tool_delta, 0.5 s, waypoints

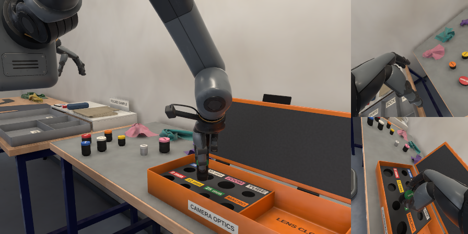R 67 265 673, 1 100 0, 5 0 100, 22, tips 17 25 124, 25 64 125, 6 64 124, -13 42 56. L -503 78 1366, 0 100 1, -74 1 -68, 96, tips 17 13 122, 29 -106 123, 6 -107 125, -18 -107 121. Camera 397, 0 21 98, 100 0 0

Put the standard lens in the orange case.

R494487540500500500485t502513497i499493498m500494498r500500500 L500500500
